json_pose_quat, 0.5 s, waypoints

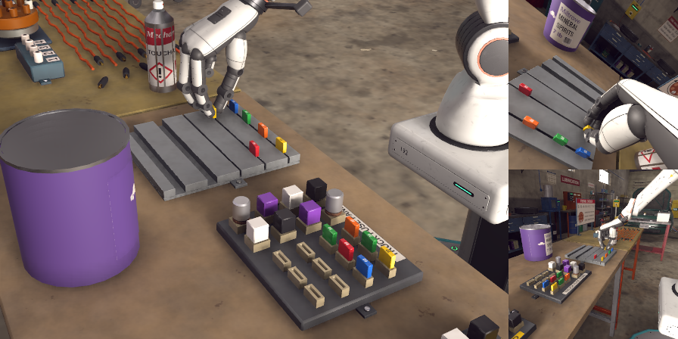R 529 -226 25, 6 -1 -100, 100 -2 6, 2, tips 21 54 176, 34 78 178, 9 77 178, -14 57 92, -30 56 83. Base. Camera 1001 733 532, -43 -74 -52, -87 50 2
{"arm": {"position": [0.529, -0.226, 0.025], "rotation": [0.024, 0.715, 0.698, 0.018], "gripper": 0.002, "thumb": [0.021, 0.054, 0.176], "index": [0.034, 0.078, 0.178], "middle": [0.009, 0.077, 0.178], "ring": [-0.014, 0.057, 0.092], "little": [-0.030, 0.056, 0.083]}, "base": [0.000, 0.000, 0.000]}

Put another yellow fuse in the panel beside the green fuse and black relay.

{"arm": {"position": [0.529, -0.223, 0.046], "gripper": 0.000, "thumb": [0.024, 0.081, 0.166], "index": [0.031, 0.064, 0.172], "middle": [0.008, 0.065, 0.172], "ring": [-0.014, 0.058, 0.084], "little": [-0.030, 0.058, 0.076]}}
